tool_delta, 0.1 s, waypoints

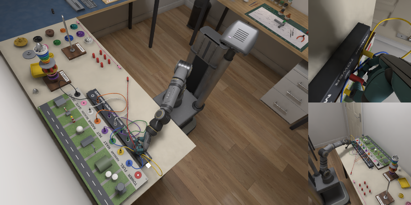R 16 938 322, -86 50 -12, 18 7 -98, 1, tips 14 29 89, 17 48 91, 6 38 53. Base. Camera 987, 11 84 53, 99 -13 0

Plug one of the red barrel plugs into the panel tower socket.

R501499502500500500499t501508496i500491496m500499501 B500500500
